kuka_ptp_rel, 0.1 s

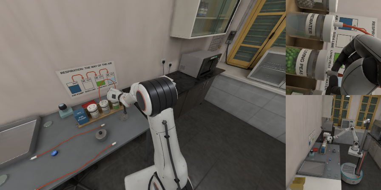R joints -8 21 114 -23 -36 -31, 785 150 153, 85 -20 -49, 31 94 16, 0, tips 23 52 153, 26 79 156, 10 64 89, -15 61 79, -31 60 72. Torso joints 499. Base. Camera 23 130 719, 75 -25 -62, -31 -95 0

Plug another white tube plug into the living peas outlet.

PTP_REL {A1 0.00, A2 0.09, A3 0.04, A4 0.15, A5 -0.14, A6 -0.10}
